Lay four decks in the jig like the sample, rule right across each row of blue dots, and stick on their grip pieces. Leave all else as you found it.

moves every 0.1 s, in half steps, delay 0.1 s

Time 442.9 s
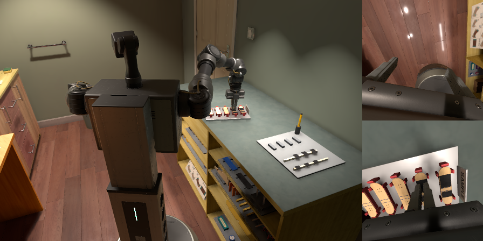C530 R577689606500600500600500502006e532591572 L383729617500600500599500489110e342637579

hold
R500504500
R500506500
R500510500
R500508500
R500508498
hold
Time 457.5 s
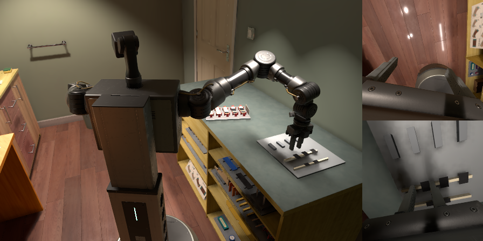C530 R630684486499600500594501533032e592592527 L383729617500600500599500489110e342637579

R504520492
hold
hold
hold
hold
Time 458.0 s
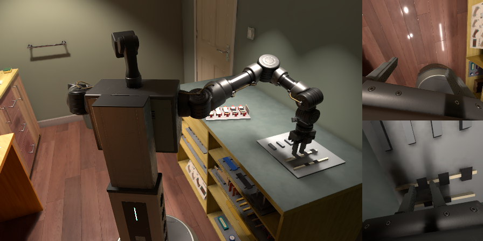C530 R631688485500600500594500533032e594594526 L383729617500600500599500489110e342637579

R500506500500498500500
R500514500
R500518500
R500514500
R500510500
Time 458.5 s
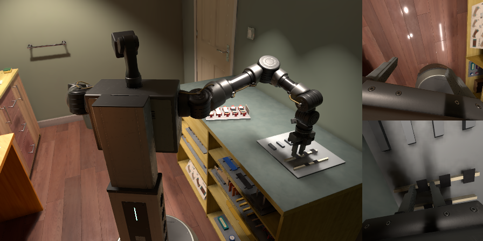C530 R631690485500600500594500534032e594595526 L383729617500600500599500489110e342637579

R500508500
hold
R500502500
R500502500500500500490
hold
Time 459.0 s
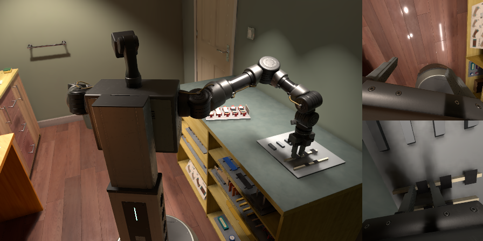C530 R631692485500600500594500534032e594596526 L383729617500600500599500489110e342637579

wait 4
R500500500
R500496500
R498482504
R494466510
R487458523
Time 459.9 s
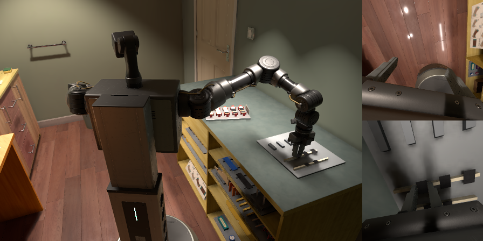C530 R631690485500600500594500534024e594596527 L383729617500600500599500489110e342637579

R478458537500502500500
R468466555500504500500e458466548
R461474572500504500500
R450484588500506500500
R442490601500508500500
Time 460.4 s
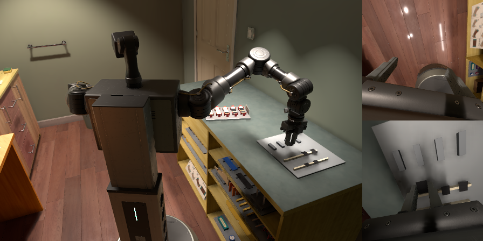C530 R622681501500600500595499531024e582587540 L383729617500600500599500489110e342637579

R439494609500508502500
R437496611500508502500
R437498613500508500500
R437498613500510500500
R437498613500510500500
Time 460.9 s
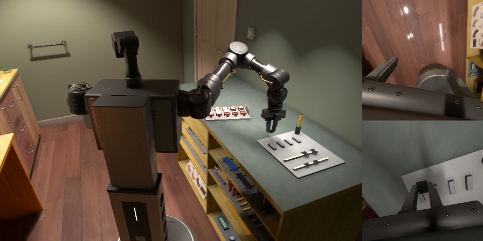C530 R608680526500600500597500525024e564586556 L383729617500600500599500489110e342637579

R437496613500510500500e408488542
R437496611500510500500e409486534
R437496613502510500500
R437498613500510502500
R437496613500510502500
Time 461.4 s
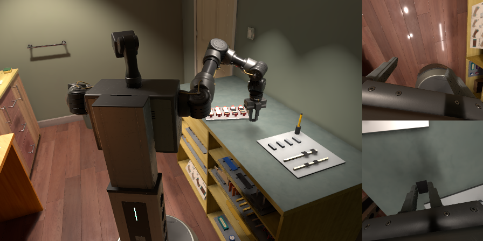C530 R592679555501600500599500516024e540583567 L383729617500600500599500489110e343637579

R437498613500510500500
R437498613502510500500
R437498613502510500500
R437498611502508500500
R441504605500506500500e470502503
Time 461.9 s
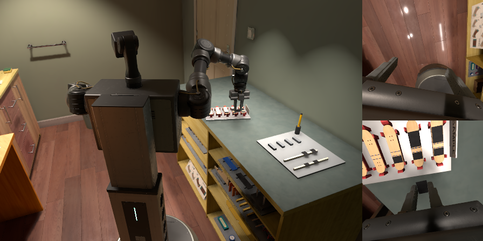C530 R576679584500600500600500507024e523584571 L383729617500600500599500489110e342637579

R448510594500506500500
R457520578502506500500
R467530562502504500500
R480534537
R491532518502502500500
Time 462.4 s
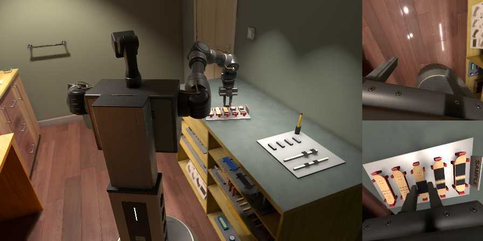C530 R564684605500600500600500503024e518588573 L383729617500600500599500489110e342637579

R496520506
hold
R500500500500500500500
hold
hold
hold
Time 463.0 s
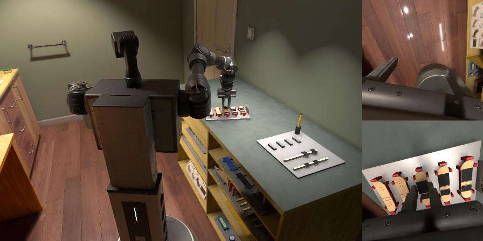C530 R564687606500600500600500502024e518590573 L383729617500600500599500489110e342637579

hold
R500506500
R500512500
R500516498
R502512498
R500508498
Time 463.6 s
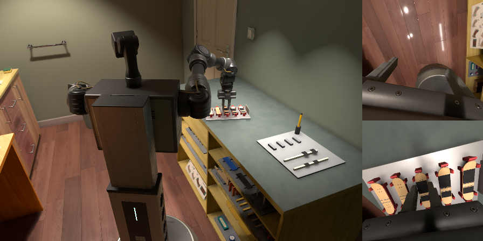C530 R564689606500600500600500502024e518592574 L383729617500600500599500489110e342637579

R500506500
hold
R500504500500500500506
hold
hold
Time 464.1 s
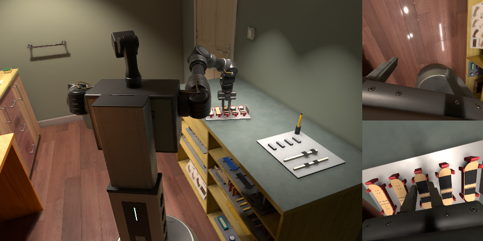C530 R564691606500600500600500502030e518593574 L383729617500600500599500489110e342637579

R500498500
hold
R500494500
R500492500
R500492500
hold
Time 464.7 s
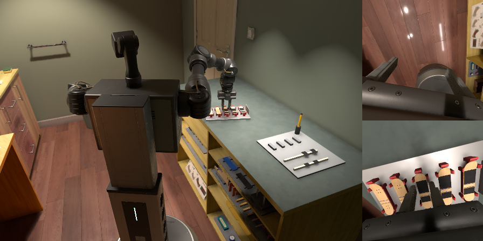C530 R564689606500600500600500502030e518592574 L383729617500600500599500489110e342637579

hold
R500500500500500500478
hold
hold
hold
hold
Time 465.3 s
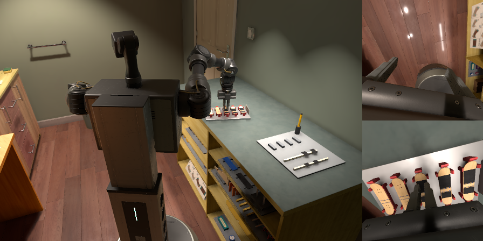C530 R564689606500600500600500502006e518592574 L383729617500600500599500489110e342637579

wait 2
R500502498
R500506498
R500508500
R500510500
hold
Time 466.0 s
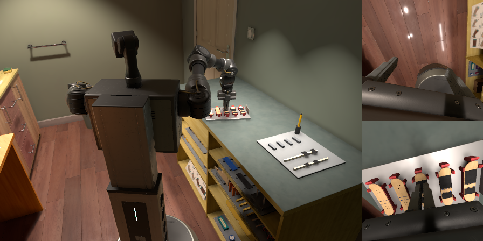C530 R564690606500600500600500502006e518593574 L383729617500600500599500489110e342637579

hold
hold
R504492494
R507476486500500502526
R519464469500498500500
R530462447
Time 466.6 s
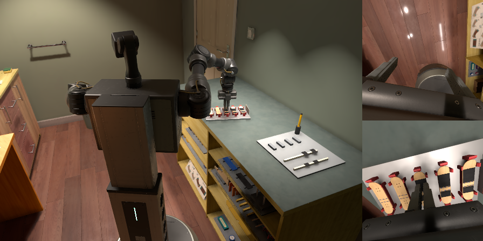C530 R565687604500600500600500502006e518590573 L383729617500600500599500489110e342637579

R541470422500496500500
R552482404500494500500e522478491
R559492389500494500500
R563496383498492500500
R565498379498492500500
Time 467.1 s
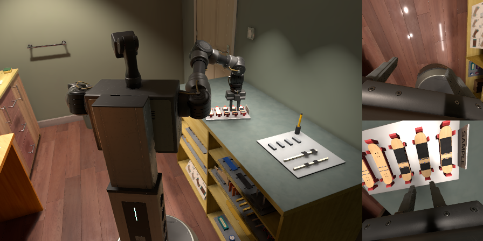C530 R575682585500600501600500506032e521585571 L383729617500600500599500489110e342638579

R565498379498492500500
R565498381500492500500
R567498379500490500500e585496478
R567498379500490500500
R565498381498490500500
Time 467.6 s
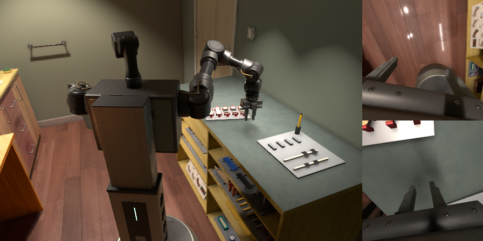C530 R592681554500600501599500514032e538585568 L383729617500600500599500489110e342637579

R563498379498490500500
R563498381498490500500
R565498379500490500500
R565498379500490500500
R565498379500492500500e597502424
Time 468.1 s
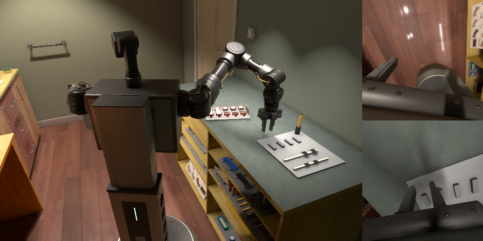C530 R609681521500600500597500523032e568587553 L383729617500600500599500489110e342637579

R565498381500492500500
R565498381500492500500
R565498381500492498500
R563502383498492498500
R559506387498494500500
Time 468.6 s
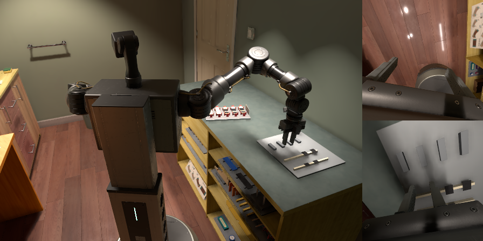C530 R624680493500600501596500529032e586588535 L383729617500600500599500489110e342637579

R550516406500496500500
R539524426500496498500
R524530453
R513530475
R506520492
